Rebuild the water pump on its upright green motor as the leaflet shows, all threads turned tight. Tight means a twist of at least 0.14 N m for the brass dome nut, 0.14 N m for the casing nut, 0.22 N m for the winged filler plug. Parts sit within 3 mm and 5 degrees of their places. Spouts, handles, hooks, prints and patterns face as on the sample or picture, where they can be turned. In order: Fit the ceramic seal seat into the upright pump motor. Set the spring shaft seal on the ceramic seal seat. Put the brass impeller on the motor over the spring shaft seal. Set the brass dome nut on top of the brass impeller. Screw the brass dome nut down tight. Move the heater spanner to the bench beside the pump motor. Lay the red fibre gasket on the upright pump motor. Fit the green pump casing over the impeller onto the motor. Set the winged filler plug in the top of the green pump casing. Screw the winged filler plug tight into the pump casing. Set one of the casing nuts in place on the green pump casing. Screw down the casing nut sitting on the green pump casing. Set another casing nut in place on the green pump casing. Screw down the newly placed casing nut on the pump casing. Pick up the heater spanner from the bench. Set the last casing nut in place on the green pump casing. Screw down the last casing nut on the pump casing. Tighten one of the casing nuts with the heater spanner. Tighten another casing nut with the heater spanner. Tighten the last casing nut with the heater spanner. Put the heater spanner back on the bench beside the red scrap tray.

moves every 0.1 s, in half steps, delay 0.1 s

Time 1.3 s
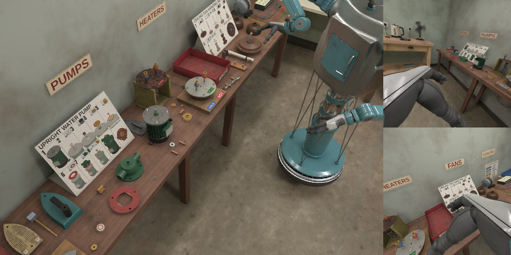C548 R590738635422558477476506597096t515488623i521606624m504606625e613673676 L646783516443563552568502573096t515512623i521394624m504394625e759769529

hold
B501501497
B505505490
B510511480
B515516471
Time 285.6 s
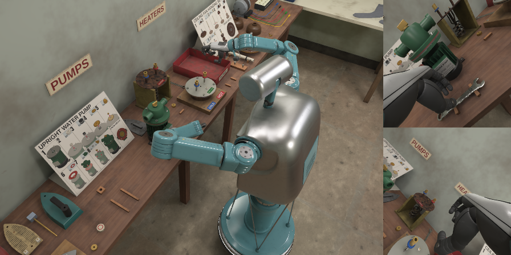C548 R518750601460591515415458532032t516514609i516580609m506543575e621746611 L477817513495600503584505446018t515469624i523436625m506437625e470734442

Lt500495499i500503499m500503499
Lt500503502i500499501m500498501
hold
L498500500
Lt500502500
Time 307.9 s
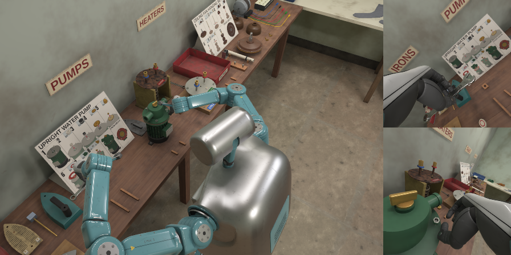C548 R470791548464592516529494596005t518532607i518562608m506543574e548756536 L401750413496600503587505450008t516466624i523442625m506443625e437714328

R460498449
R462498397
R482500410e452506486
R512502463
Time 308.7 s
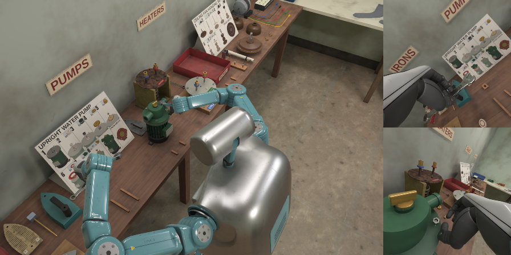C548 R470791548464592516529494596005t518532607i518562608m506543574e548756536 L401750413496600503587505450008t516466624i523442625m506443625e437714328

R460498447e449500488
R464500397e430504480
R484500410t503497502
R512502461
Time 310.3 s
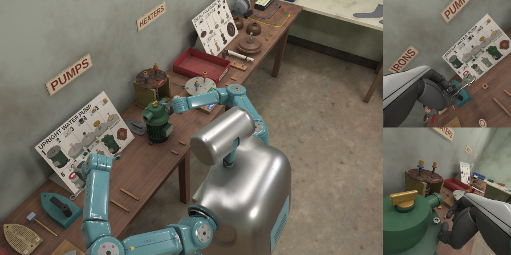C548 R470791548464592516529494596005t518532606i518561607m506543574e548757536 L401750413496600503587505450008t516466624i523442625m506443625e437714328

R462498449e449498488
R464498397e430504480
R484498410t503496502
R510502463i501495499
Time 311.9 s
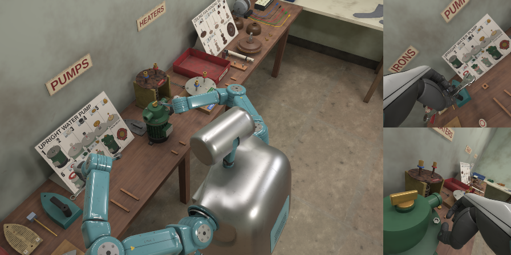C548 R470791548464592516529494596005t518532606i518561608m506543574e548757536 L401750413496600503587505450008t516466624i523442625m506443625e437714328

R460498449e451498490 Lt500479492m500509496
R462498397
R482498410
R510504451
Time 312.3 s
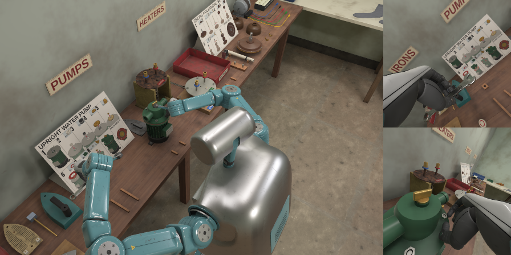C548 R465790538464592517530494595009t517533606i516571610m506543574e541757534 L401750414496600502586505450008t515465624i523442625m507442626e437714328

R515504480i501492498
Ri500498500
hold
hold
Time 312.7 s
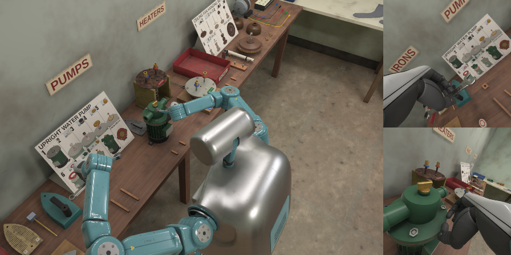C548 R466791534464592516528494596005t518532606i518561608m506543574e540758534 L401750413496600503587505450008t514465624i523443625m507442626e437714328

R517500559t500501500
R529500610 Lt503479492
R511502591e543486511
R479500529
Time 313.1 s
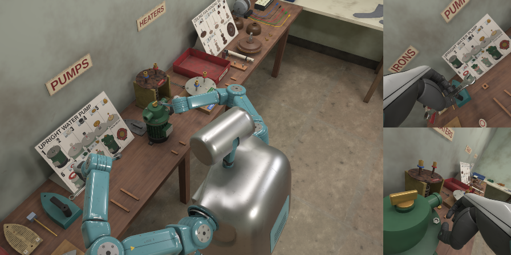C548 R470791548464592516529494596005t518533606i518561608m506543574e548757536 L401750413496600503587505450008t515465624i523442625m507442626e437714328

R460498449
R462500397t500499500
R484502412t503496503
R512502461
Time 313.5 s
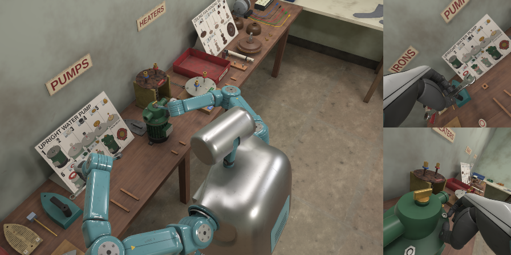C548 R465790538464592517530494595008t517534606i516571611m506543574e541757534 L401750414496600502586505450008t515465624i523442625m507442626e437714328

R530504539t501499500i502491497e546490516
R536502599i500498499e573480522
R512502587t499500500
R481500529
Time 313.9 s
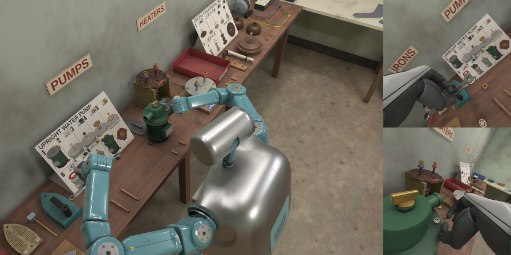C548 R470791548464592516529494596005t518532606i518561607m506543574e547756536 L401750413496600503587505450008t515465624i523442625m507442626e437714328

R462498449
R462498398
R482502412t503496502
R512504461
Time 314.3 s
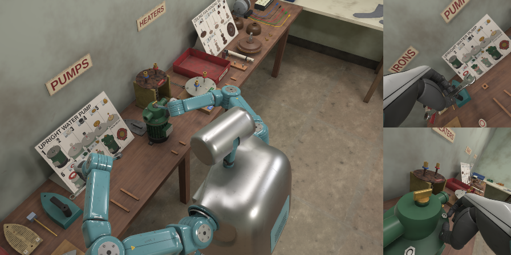C548 R465790538464592517530494595009t517533606i516571610m506543574e541757534 L401750414496600503586505450008t515465624i523442625m507442626e437714328

R530504537i501492497e546490514
R536502599i500498500e572482520
R512502587t499500500
R481500529
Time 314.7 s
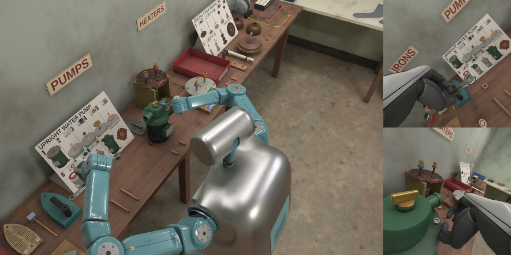C548 R470791548464592516529494596005t518532606i518561608m506543574e547756536 L401750413496600503587505450008t515465624i523442625m507442626e437714328

R462498449
R462498397
R482500410t503497503
R512504461i501495498e498500500 Lt504479492i499509497m498510495
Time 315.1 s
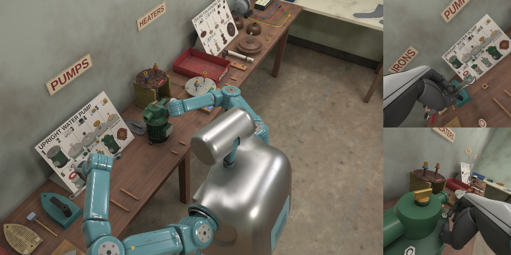C548 R465790538464592517530494595009t517533606i516571611m506543574e541758534 L401750414496600503586505450008t515465624i523442625m507442626e437714328

R530506539i502491497e546490514
R536502601i500498499e572486520
R514502587t499500500e541490511
R481500529
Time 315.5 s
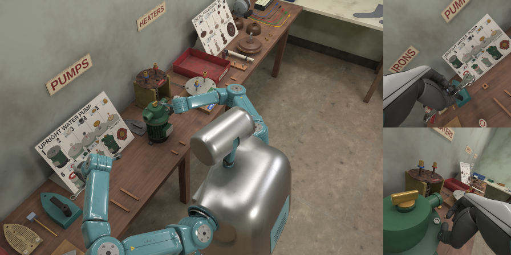C548 R470791548464592516529494596004t518533607i518561608m506543574e547756536 L401750413496600503587505450008t516465624i524442626m505442625e437714328

R460498449
R462500397
R484502410t503495503
R512502461
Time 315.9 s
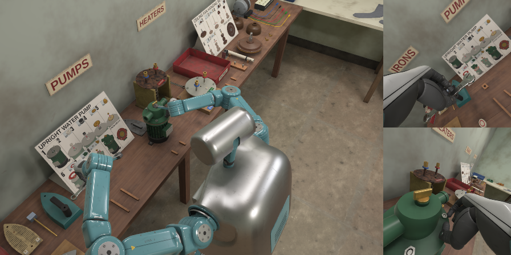C548 R465790538464592517530494595008t517534606i516571610m506543574e541758534 L401750414496600503586505450008t516465624i524442626m505442625e437714328

R530504539t501499500i502492497e546490514
R536502599i501498499e572482520
R512502587t499500500
R481500529i499501500 Lt501479492i498510496
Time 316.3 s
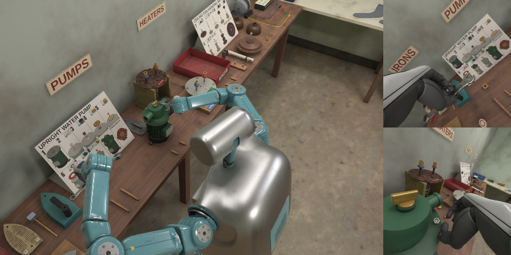C548 R470791548464592516529494596005t518532606i519561607m506543574e547756536 L401750413496600503587505450008t516465624i524442626m505442625e437714328

R462498449
R462498397
R484502412t503497502e454506486
R512504463i501494499e498500500
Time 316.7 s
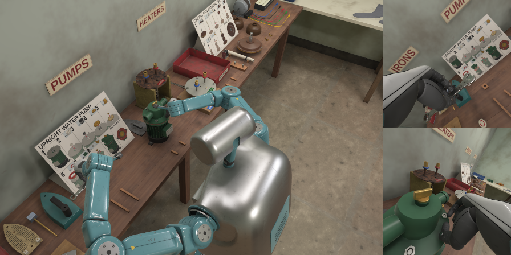C548 R465790538464592517530494595009t517533606i516571610m506543574e541758534 L401750414496600503586505450008t516465624i524442625m505442625e437714328

R530504539i501492498e546494514
R536502599i500498500e572486520
R514502587e541490511
R481500529
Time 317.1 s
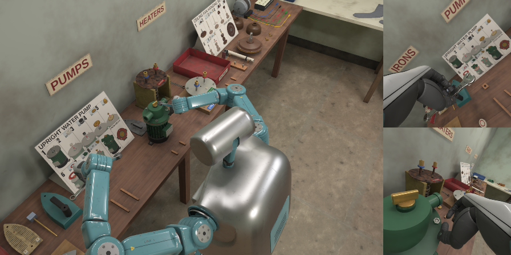C548 R470791548464592516529494596005t518532606i518561608m506543574e547756536 L401750413496600503587505450008t516465624i524442625m505442625e437714328

R460498449
R462498397
R482502410
R512504461
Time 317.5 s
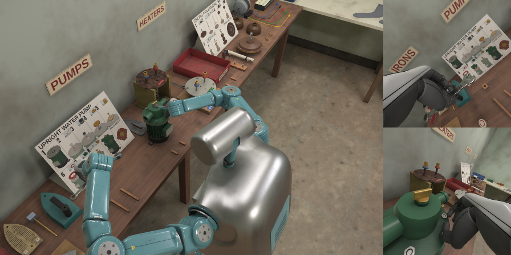C548 R465790538464592517530494595008t517534606i516571611m506543574e541758534 L401750414496600503586505450008t516465624i524442625m505442625e437714328

R530506537i501491497e546492514
R536502599i500497499e572482520
R514502587i500499500
R481500529
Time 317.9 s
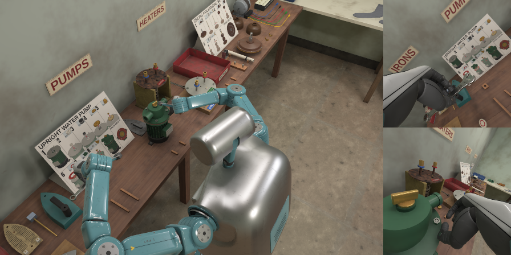C548 R470791548464592516529494596004t518532606i518561608m506543574e547757536 L401750413496600503587505450008t516465624i524442625m505442625e437714328

R462498449i500501500
R464498397
R482502410
R510502463t502497502i501496499e496500499
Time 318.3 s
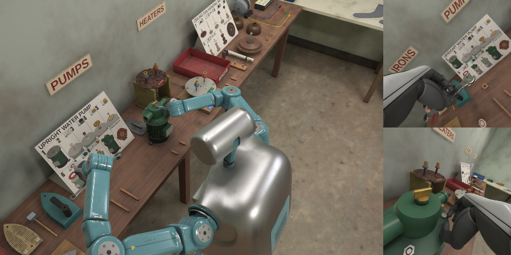C548 R465790538464592517529494595007t517534606i517569610m506543574e541758534 L401750414496600502586505450008t516465624i524442625m505442625e437714328

R531504544t500499501i501495499e546488516
R536502601i500498500e572484520
R514502587
R483500532 Lt501479492i497511496m501509496
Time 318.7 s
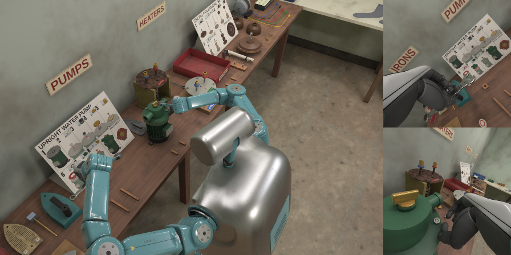C548 R470791548464592516529494596005t518532607i518561608m506543574e547757536 L401750413496600503587505450008t516465624i524442625m505442625e437714328

R462500449
R464500399
R482500412t503496502
R511504457
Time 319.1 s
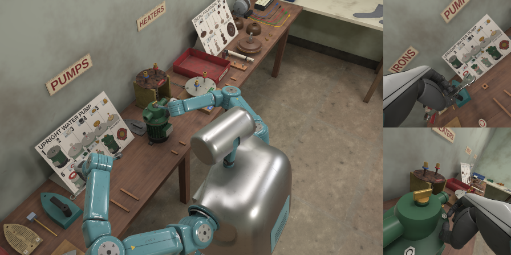C548 R464790539464591517530494595009t517533606i516573612m506543574e541758534 L401750414496600502586505450008t515465624i523442625m507442626e437714328

R526504504i502486495e527494508
R527496547i501495498e542484515
R515494543i500499499
R505498517i500501501
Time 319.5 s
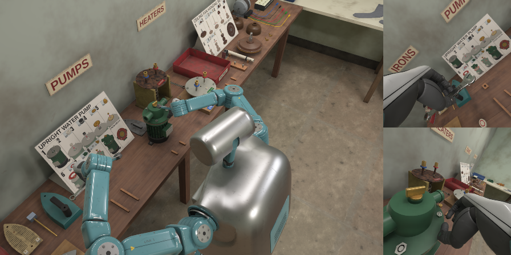C548 R469790541464592516529494596004t518532606i518560607m506543574e544757535 L401750413496600503587505450008t515465624i523442625m507442626e437714328

hold
hold
Ri500501500
hold
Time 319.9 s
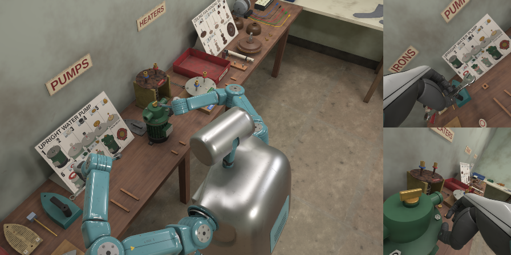C548 R469790542464592516528494596005t518532606i518561608m506543574e546757536 L401750413496600503587505450008t515465624i523442625m507442626e437714328

hold
R511478496
R520456491502496498500
R516448486509478497500
R509450483517458495500
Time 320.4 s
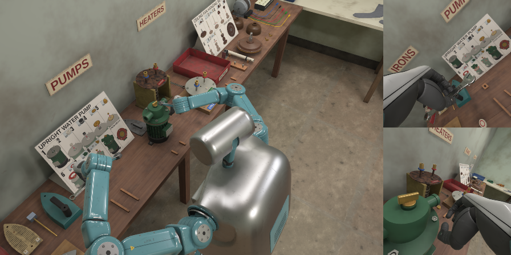C548 R471785541464592516527494596005t518532606i518562608m506543574e547755536 L401750413496600503587505450008t515465624i523442625m507442626e437714328

R505450483522448491500
R501450480524444492500
R500450478524442492500
R502450478522440491500e554472503
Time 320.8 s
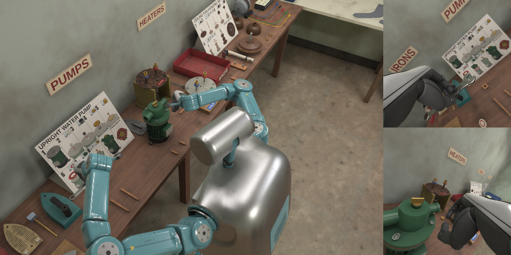C548 R472774537463591517492479597005t518532606i518562608m506543574e555750538 L401750413496600503587505450008t515465624i523442625m507442626e437714328

R501452480522440491500e559474501
R501452480524442492500e555480499
R501450480524442492500
R499450480524442492500
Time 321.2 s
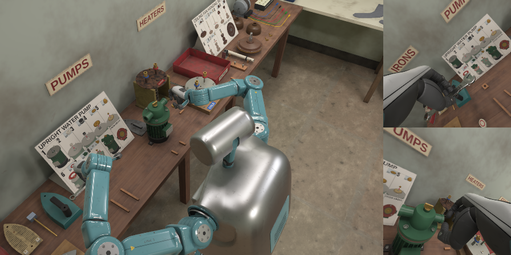C548 R472764532462591516450465580005t518532606i518562608m506543574e567745538 L401750413496600503587505450008t515465624i523442625m507442626e437714328

R499452480522442491500
R501454482521444493500
R500462486517456495500
R502474490513470496500
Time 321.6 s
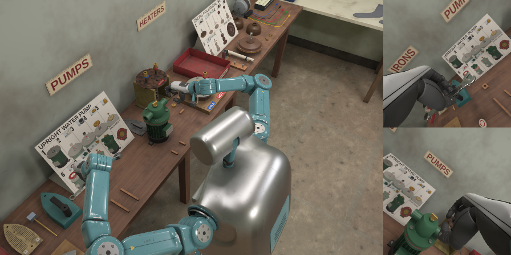C548 R472753528461591515421458545005t518532606i518562608m506543574e575742537 L401750413496600503587505450008t515465624i523442625m507442626e437714328

R499486494507484497500
hold
Lt503479492i499510496m498510495
hold
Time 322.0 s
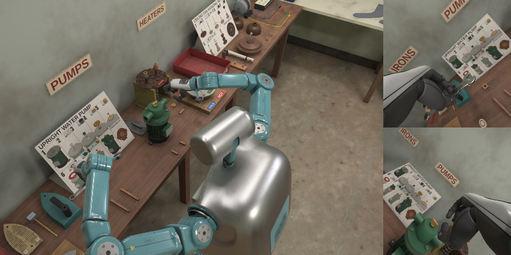C548 R472750527461591515415458531005t518532606i518562608m506543574e576742537 L401750413496600503587505450008t515465624i523442625m507442626e437714328

hold
hold
B502498497
B509491489
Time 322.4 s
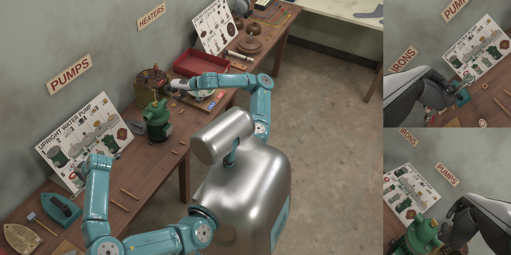C548 R472750527461591515415458531005t518532606i518562608m506543574e576742537 L401750413496600503587505450008t516465624i524442625m506442625e437714328

B518481477
B526472465
R501504508 B533465456
B537459449
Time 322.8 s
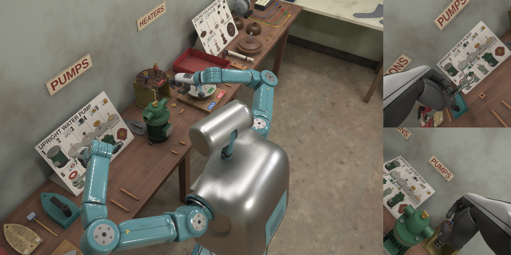C548 R479750541462591518417458537005t518532606i518562608m506543574e583742545 L400750433496600503583505444008t516465624i524442625m506442625e431714346

B540456445
B541455443
B540456445
B537459449
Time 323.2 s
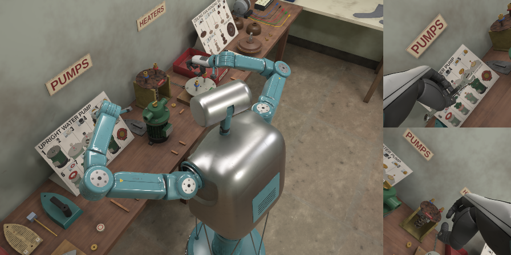C548 R500750577465591524424458550005t518532606i518562608m506543574e603742563 L404750484497600503573505431008t516465624i524442625m506442625e420714392

B532465456
B525473465
B518482476
B509491488
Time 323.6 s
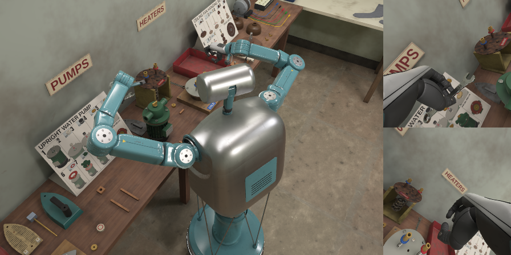C548 R522750604469591528432458560005t518532606i518562608m506543574e622742575 L414750525497600503562504422008t516465624i524442625m506442625e417713432

Lt501479492
hold
hold
hold
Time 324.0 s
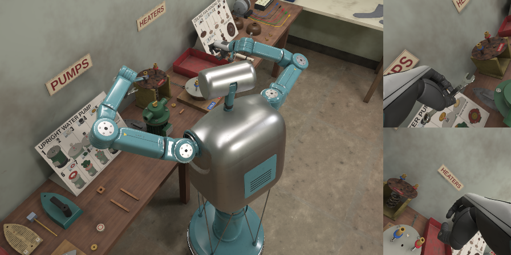C548 R525750607469591529433458561005t518532606i518562608m506543574e625742577 L415750530497600504561505421008t515465624i524442625m506442625e417713437

hold
hold
L500500500
L499506504500504500500
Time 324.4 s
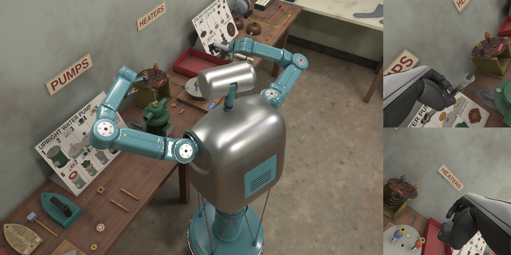C548 R525750607470591529433458561005t518532606i518562608m506543574e625742577 L415750530497600504561505421008t515465624i524442625m506442625e417714437

L501512506500508500500
L500518510500514500500
L500526514500520500500
L500544524500532500500
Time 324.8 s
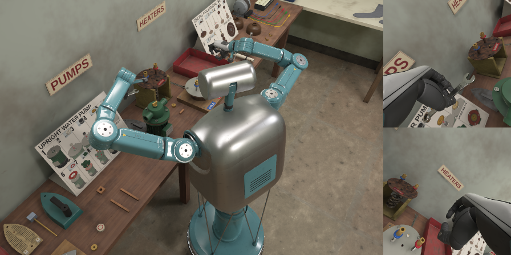C548 R525750607470591529433458561005t518532606i518562608m506543574e625742577 L416753532498600504554505416008t515465624i524442625m506442625e416715438

L500562535500544500500
L501574541500554500500
L503580545500558500500e487536530
L503582545502558500500e489534541
